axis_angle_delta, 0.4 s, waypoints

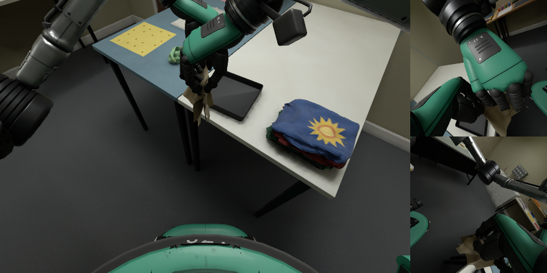R 402 3 1046, 7 1 -100, -3 100 0, 0, tips 15 40 122, 21 55 124, 4 56 124, -13 53 121, -27 55 110. L 487 -1 1046, -7 -1 -100, -4 100 -1, 0, tips 16 -39 123, 21 -54 125, 4 -54 125, -13 -49 122, -28 -51 110. Base. Head 0 51. Camera 121 0 1298, 54 0 -84, 0 -100 0

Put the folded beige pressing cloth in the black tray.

right position: 0.1 0.0 0.0; gripper: 0.0; thumb: 0.1 0.3 -0.1; index: 0.0 -0.2 -0.1; middle: 0.0 -0.1 0.0; ring: 0.0 0.0 0.0; little: 0.0 0.0 0.0
left position: 0.1 0.0 0.0; rotation: -0.12 0.83 0.54 0.2; thumb: 0.0 -0.9 -0.3; index: 0.0 0.5 -0.2; middle: 0.0 0.2 0.0; ring: 0.0 0.0 0.0; little: 0.0 0.0 0.0
base: 7.3 5.1 -9.3
head: 0.1 0.0
